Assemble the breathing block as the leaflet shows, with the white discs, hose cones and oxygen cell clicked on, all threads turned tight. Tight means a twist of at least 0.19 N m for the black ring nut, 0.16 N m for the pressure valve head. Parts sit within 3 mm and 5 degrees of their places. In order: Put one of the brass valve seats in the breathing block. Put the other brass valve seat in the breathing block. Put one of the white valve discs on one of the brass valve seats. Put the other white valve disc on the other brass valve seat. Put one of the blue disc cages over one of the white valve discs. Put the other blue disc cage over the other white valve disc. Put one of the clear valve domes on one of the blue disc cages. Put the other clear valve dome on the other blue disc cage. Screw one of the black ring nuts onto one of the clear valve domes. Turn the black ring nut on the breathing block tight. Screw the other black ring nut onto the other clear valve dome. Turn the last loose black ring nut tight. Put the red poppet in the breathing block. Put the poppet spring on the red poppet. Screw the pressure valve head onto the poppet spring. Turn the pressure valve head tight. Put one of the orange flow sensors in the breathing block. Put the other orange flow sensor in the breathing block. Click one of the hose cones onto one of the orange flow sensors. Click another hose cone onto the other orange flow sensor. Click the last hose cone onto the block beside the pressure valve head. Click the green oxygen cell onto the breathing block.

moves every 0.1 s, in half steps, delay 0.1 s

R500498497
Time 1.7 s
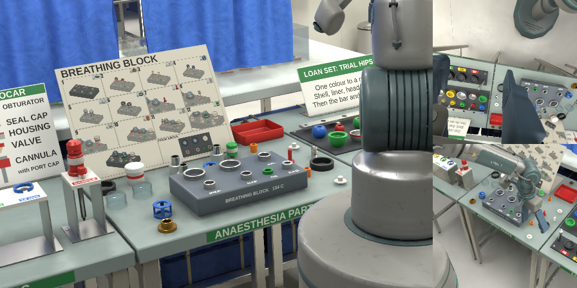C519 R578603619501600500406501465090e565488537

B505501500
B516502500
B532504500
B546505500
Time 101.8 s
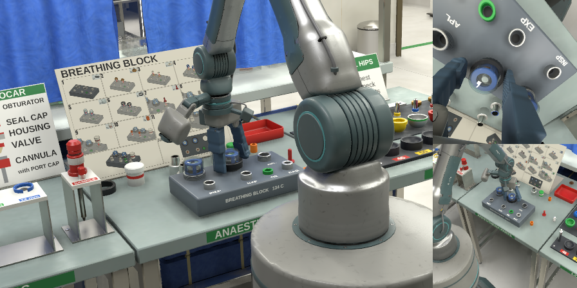C519 R489657634500600500443500418069e514516581

R534498495500384500500
R532498501500390500500
R524498505500416500500
R513498507500448500486
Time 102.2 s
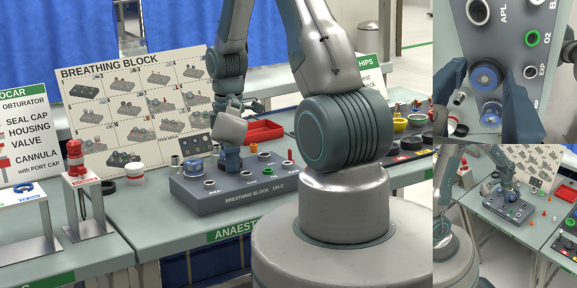C519 R495657633500600500522500402069e518515581

R505498504500476500500
hold
hold
hold
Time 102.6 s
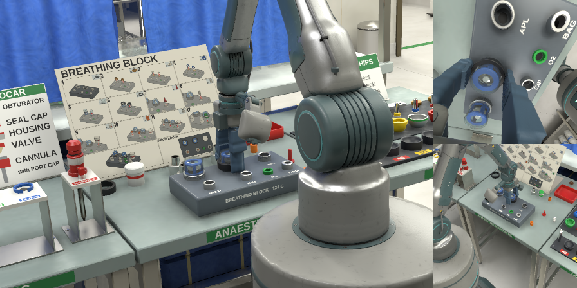C519 R497657635499600500545500411058e519515582

hold
R502498494500502500496
hold
R502498494500506500500
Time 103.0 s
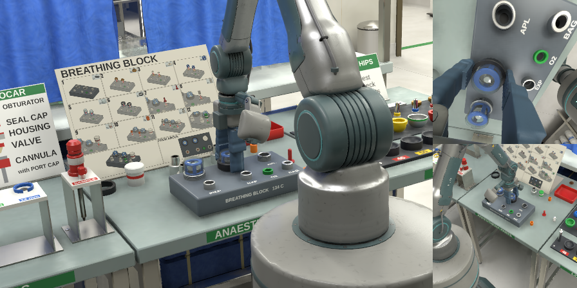C519 R497657634499600500545500410057e519515581

R496498492498528499500
R490498490500554497500
R481498491500582497500
R477498494498600499500
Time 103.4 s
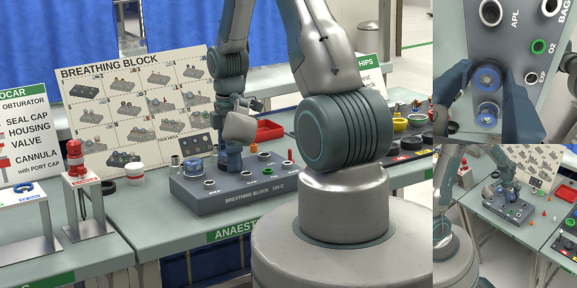C519 R495657634501600500520500402057e518515581

R476498500499610502500
R476498505499612502500
R477498511499612502500
R481498516499612502500
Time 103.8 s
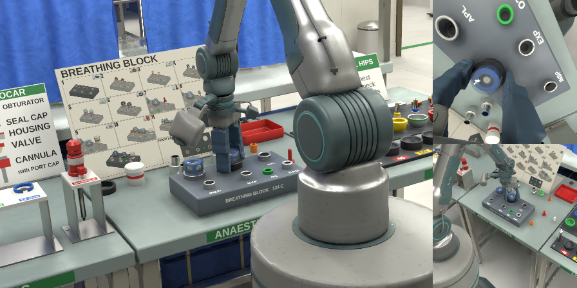C519 R489657635501600500445500416057e515516581

R486498519500612500500
R491496523502612501500
R497496525502612501500
R501496526500612500500
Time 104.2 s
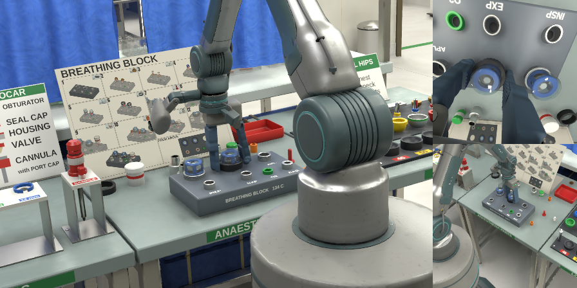C519 R486658639500600499402500481057e513519584

R508496526501612498500
R514496525501612498500
R519496521501610498500
R523496519501610498500
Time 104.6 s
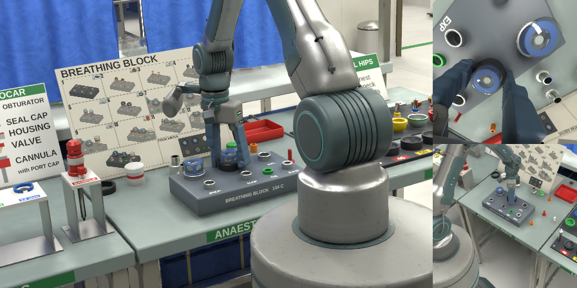C519 R487658645499600499418500557057e514521587

R527496514500610497500
R530496510500612497500
R532496504500610497500
R534496497498610496500
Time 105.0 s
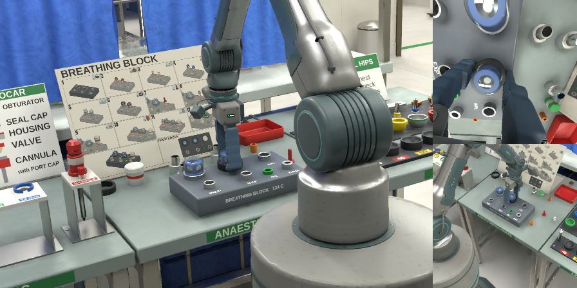C519 R491658648499600500474499597057e516521588

R533496492498610496500
R531496488497606498500
R524496488497580498500
R515494489497550498500
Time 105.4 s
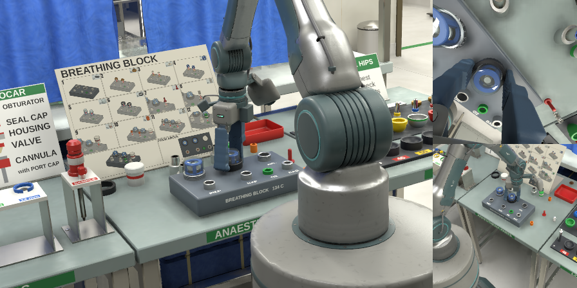C519 R497658647499600501556500583057e519520588

R507494493496526499500
R504494495
hold
hold
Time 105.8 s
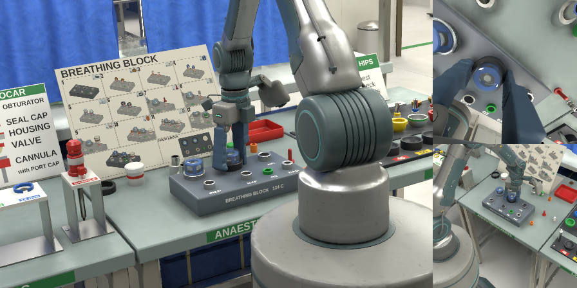C519 R499658646500600500566500575058e519520587

R501494498499506502510
hold
hold
hold
hold
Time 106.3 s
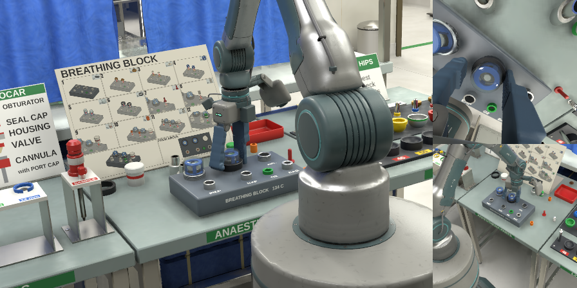C519 R499657646500600500568500574069e519519587

R500500500500502500500
hold
R500498497
hold
R501490498
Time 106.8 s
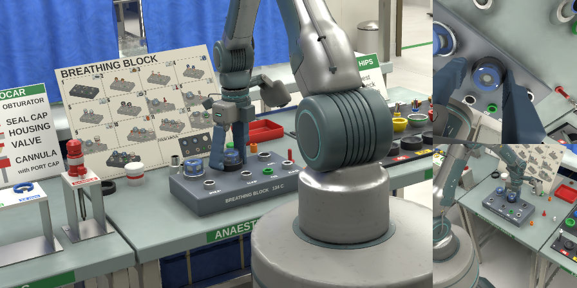C519 R499657646500600500568500573069e519520587

R503480500
R503458500
R501434498500498500500
R494420498500486500500
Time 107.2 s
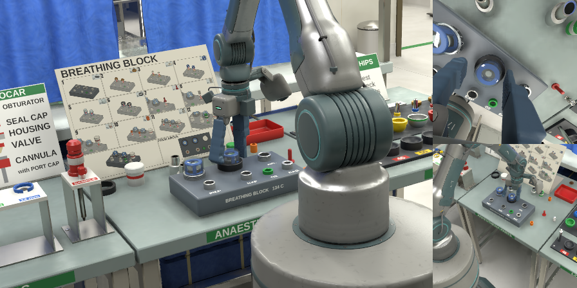C519 R499652646500600500568500573069e520518585

R485420497500468500500
R472436497500444500500
R461456499500420500500
R452478498500400500500
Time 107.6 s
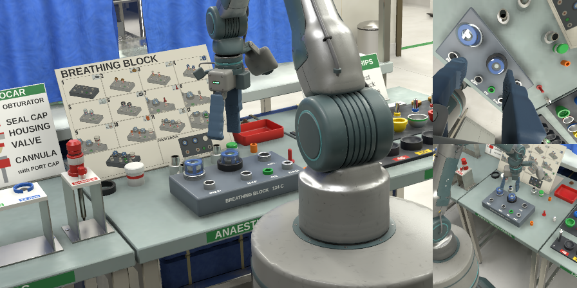C519 R495637646500600500544500590069e522512577

R450492498500390500500
R448498497499388502500
R448500497499388502500
R446502496500388503500
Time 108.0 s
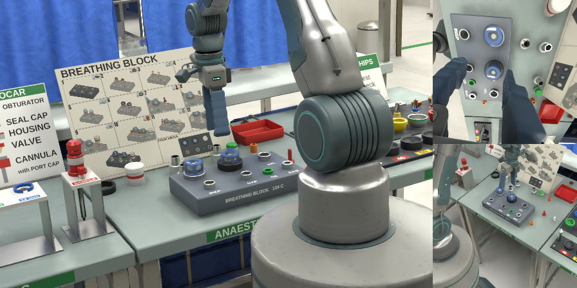C519 R484636646501600500467501594069e517513577

R445502497500386503500
R447502498500386503500
R447504498500388503500
R448504497500388503500
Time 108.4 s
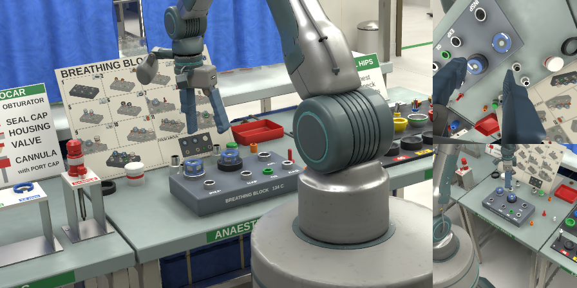C519 R472637646501600500408501540069e511515578

R448506497500388500500
R448506497500388500500
R447508498500388503500
R448510497500386503500
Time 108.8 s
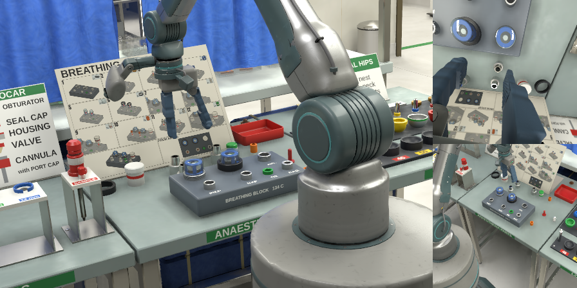C519 R461639646501600501408501460069e505519579

R448510497499386502500
R448510497500388500500
R448510497500388500500
R448510497499388502500
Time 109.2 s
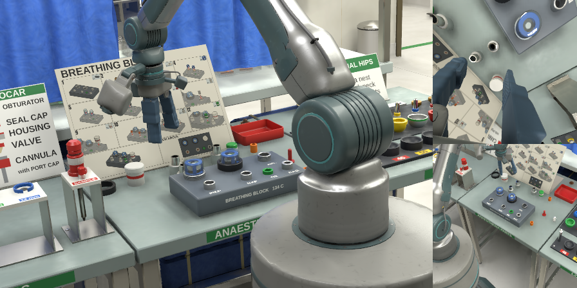C519 R450641645500600501467501406069e499523581

R448510500499388502500
R450510498500388503500
R450510498502386501500
R450512498502388501500
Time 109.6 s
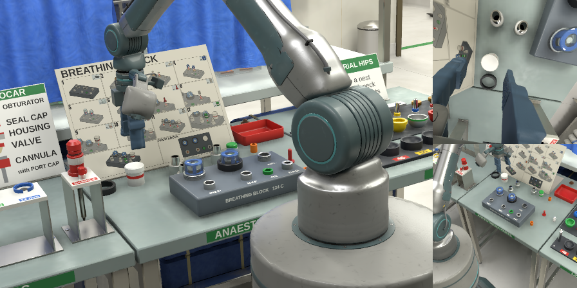C519 R438644645500600500546500411069e493528583

R451518496500390500500
R455528497499400502500
R462546497500414503500
R474560498502436501500
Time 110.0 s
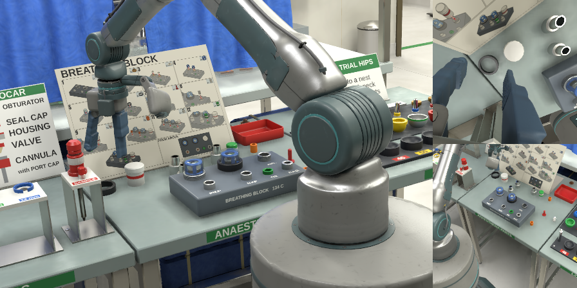C519 R429648645500600500592500461069e486535584

R484566498502460501500
R493556500502480501500
R498536499
R501516498
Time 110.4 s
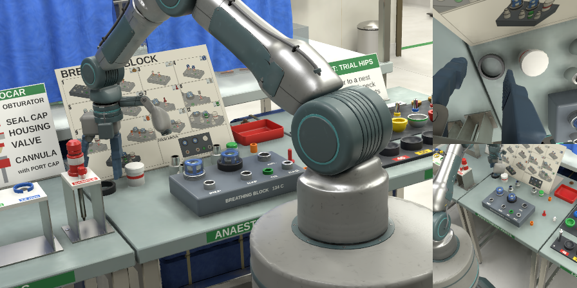C519 R424663645500600500600500494069e481543587

R504504498500500500500
hold
R503498500
hold
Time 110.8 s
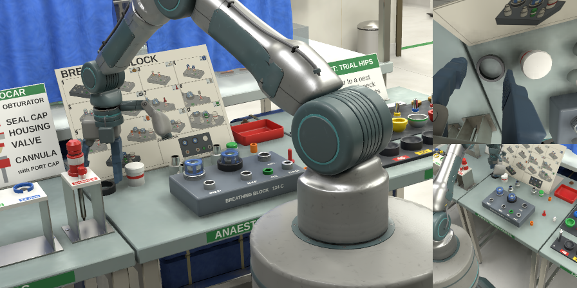C519 R425664645500600500600500494069e480545588

hold
hold
R503496500
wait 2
R503500500
R503506500
R503520500
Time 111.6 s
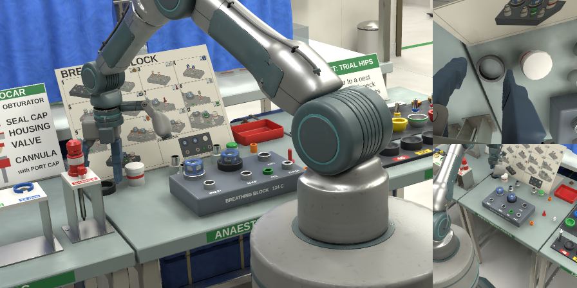C519 R425665645500600500600500494069e480545588

R501528498
R501522498
R501510498
hold
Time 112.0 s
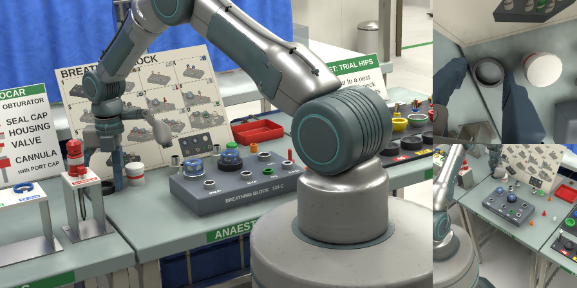C519 R424670645500600500600500494069e479548589

R501498498
R501496498502500501486
hold
hold
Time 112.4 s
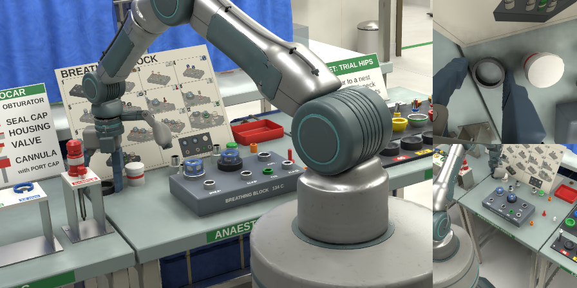C519 R424670645500600500600500494061e479548589

R503498500
hold
R503498500500500500497
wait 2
R501488498
R504474498
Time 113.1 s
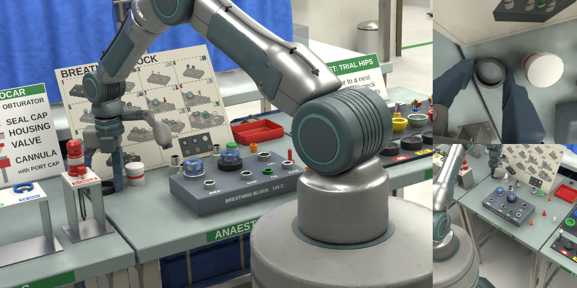C519 R424670645500600501600500494057e479548589

R508452496
R519438494
R540430489
R565432483
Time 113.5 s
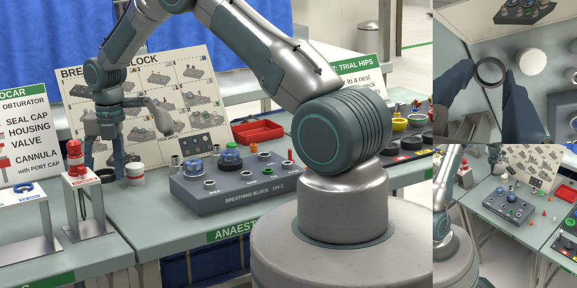C519 R427660644499600501600501494057e481542587

R589438476
R606446473
R613452471
R616458470
